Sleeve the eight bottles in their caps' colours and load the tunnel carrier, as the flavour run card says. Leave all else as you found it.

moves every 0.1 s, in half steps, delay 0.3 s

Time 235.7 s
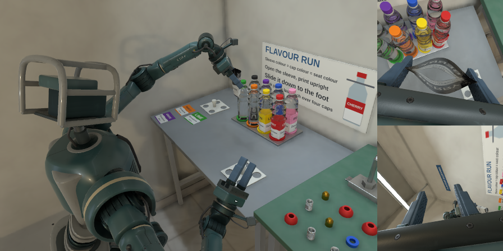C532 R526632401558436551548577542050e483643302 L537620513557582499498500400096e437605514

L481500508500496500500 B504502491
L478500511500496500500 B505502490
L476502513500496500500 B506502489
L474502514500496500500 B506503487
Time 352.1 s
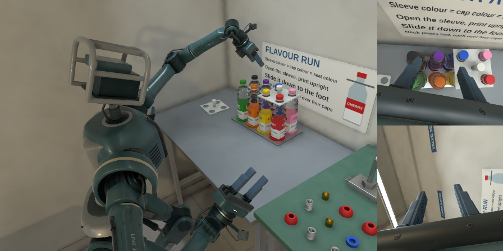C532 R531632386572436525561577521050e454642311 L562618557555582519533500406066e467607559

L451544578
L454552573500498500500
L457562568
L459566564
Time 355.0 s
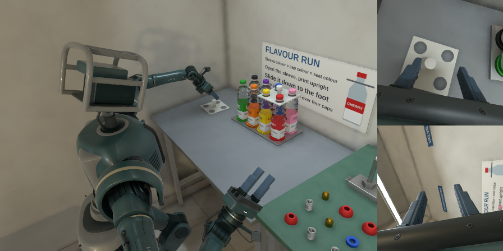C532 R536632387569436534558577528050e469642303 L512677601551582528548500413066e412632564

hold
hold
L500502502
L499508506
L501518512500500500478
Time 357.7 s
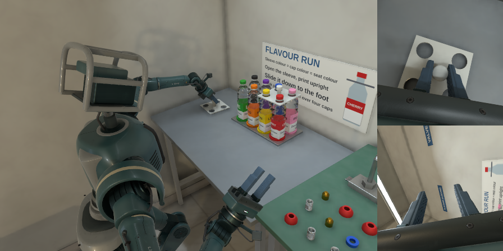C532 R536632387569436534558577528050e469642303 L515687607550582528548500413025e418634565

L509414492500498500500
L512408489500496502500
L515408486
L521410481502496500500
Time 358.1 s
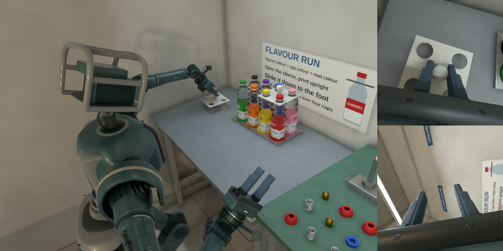C532 R536632387569436534558577528050e469642303 L516673606550582528549500413025e419631565

L526412476e536468494
L531414471500496500500
L534416466500494500500
L539422463
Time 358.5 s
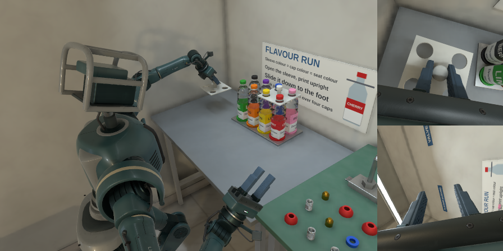C532 R536632387569436534558577528050e469642303 L520653603549582530552500414025e425626564

L542426458500496500500
L546432455
L551436450502496500500
L556446445502496500500
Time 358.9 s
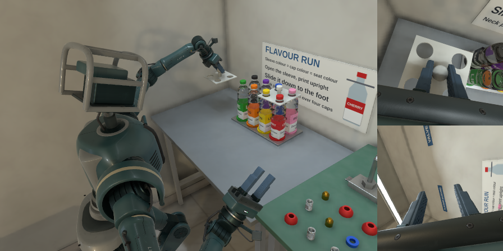C532 R536632387569436534558577528050e469642303 L528635595548582531554500416025e437618560

L559456442500496500500
L563468441500496498500
L564482437500496498500
L564500437500496500500
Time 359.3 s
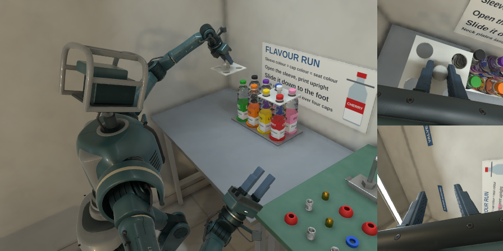C532 R536632387569436534558577528050e469642303 L539622584547582533557500418025e450611553

L563516439
L558528445502498500500
L547536453500496500500
L536534466
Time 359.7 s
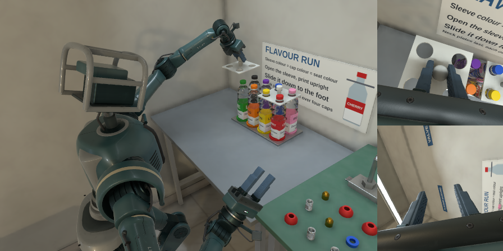C532 R536632387569436534558577528050e469642303 L554620570546582534559500419025e463607543

L522524479500498498500
L512516489
hold
hold
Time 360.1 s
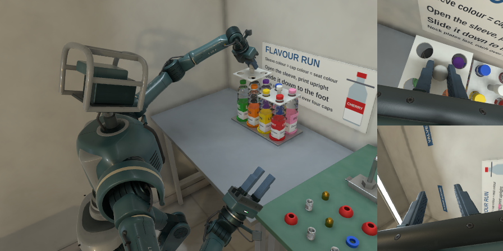C532 R536632387569436534558577528050e469642303 L563627562545582535561500421025e469610538

hold
L498504500
L500508500
L500514502
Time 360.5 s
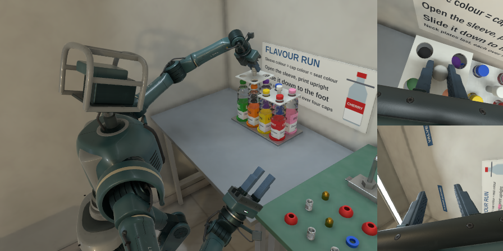C532 R536632387569436534558577528050e469642303 L564628561546582535561500421025e470610538

L500518502
L500520502500502500500
L500516500
L500512500
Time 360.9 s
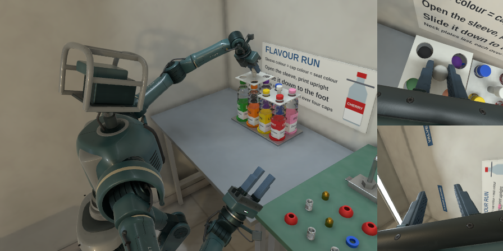C532 R536632387569436534558577528050e469642303 L564631561546582535561500421025e469612539

L500512500
L498512500
L498512500
L500508498
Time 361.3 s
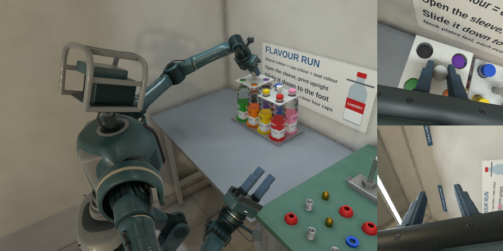C532 R536632387569436534558577528050e469642303 L564634561546582534560500420025e468613540

L500504500
L500502500
hold
hold
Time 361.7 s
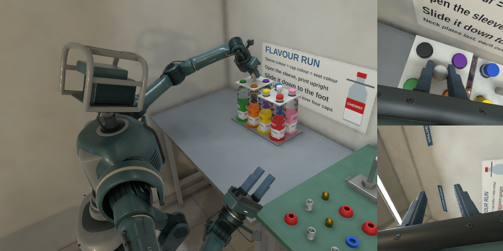C532 R536632387569436534558577528050e469642303 L564636561546582534560500420025e468614541

L500498500
hold
L500502500
L500508500
L500516500
L500518500
L500518500
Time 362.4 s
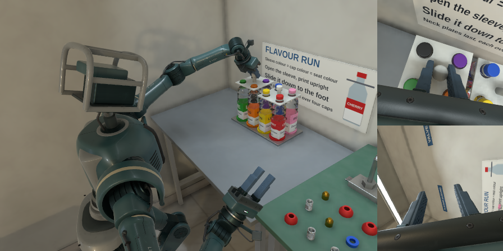C532 R536632387569436534558577528050e469642303 L564637561546582534560500420025e468615541

L500514500
L500510500
L500506500
hold
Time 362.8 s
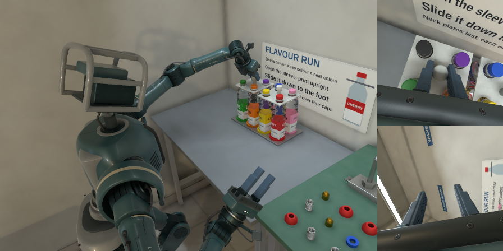C532 R536632387569436534558577528050e469642303 L564641561546582534560500420025e467616543

hold
L500502500500500502519
L498498500
L498490498
L497480497
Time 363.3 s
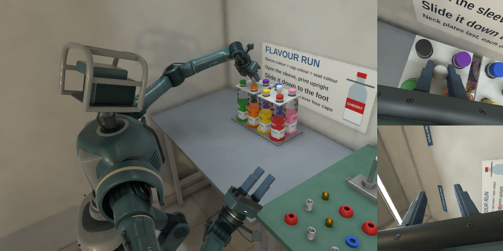C532 R536632387569436534558577528050e469642303 L564641561546582535560500420026e467616543

L495470495e497478497
R500500500500500500540 L488460492
R500500500500500500540 L478450484
R500500500500500500540 L466446477500498500540
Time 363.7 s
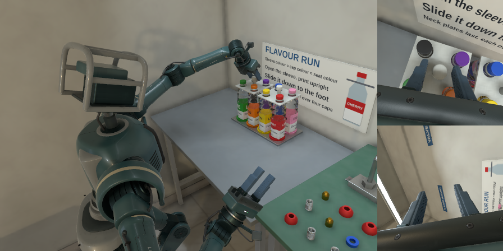C532 R536631387569436534558577528050e469642303 L564637561546582535560500420044e467614542

R500500500500500500540 L454448465500498500540
R500500500500500500539 L442452457500500500540
L432456451498500500540
L429460448498500500540
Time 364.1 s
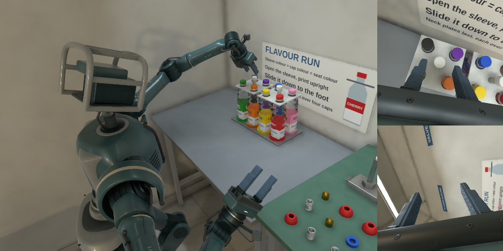C532 R536632387569436534558577528080e469642303 L557626555546582535561500421056e463609544

L434464451500500500536
L445470461
L461478472
L475486481
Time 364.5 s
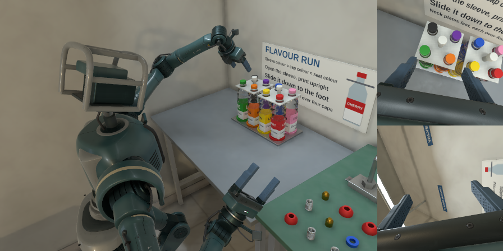C532 R536632387569436534558577528110e469642303 L542617544546581535561500421092e454606549

L490494490
hold
L500500500
hold
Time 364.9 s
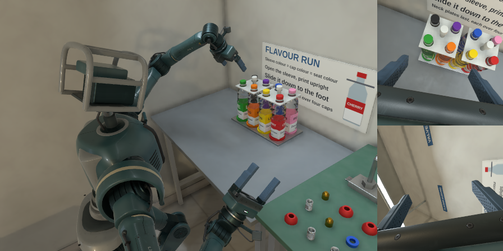C532 R536632387569436534558577528110e469642303 L536613540546582535561500421110e452604549

hold
hold
hold
hold
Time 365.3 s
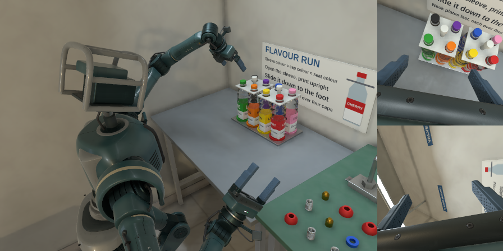C532 R536632387569436534558577528110e469642303 L536613540546582535561500421110e452604549

hold
hold
hold
hold
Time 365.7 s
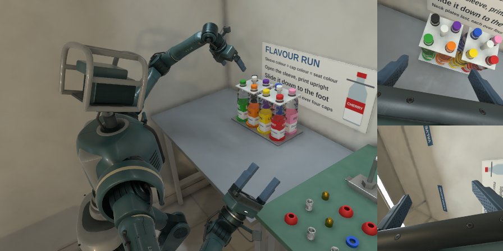C532 R536632387569436534558577528110e469642303 L536613540546582535561500421110e452604549

done
